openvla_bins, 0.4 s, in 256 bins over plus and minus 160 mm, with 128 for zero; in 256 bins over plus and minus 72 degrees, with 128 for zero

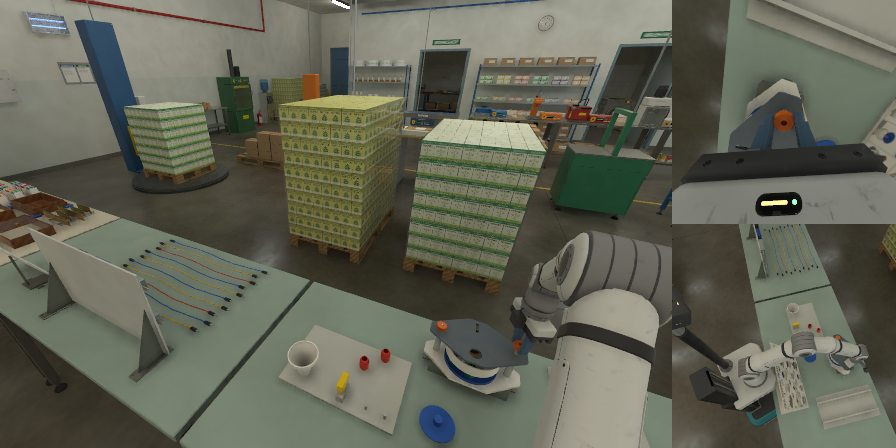R 502 328 774, 1 88 48, -6 48 -87, 28. Base. Camera 838, 0 -88 -48

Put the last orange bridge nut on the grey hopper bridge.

128 138 133 128 128 128 1 128 128 128
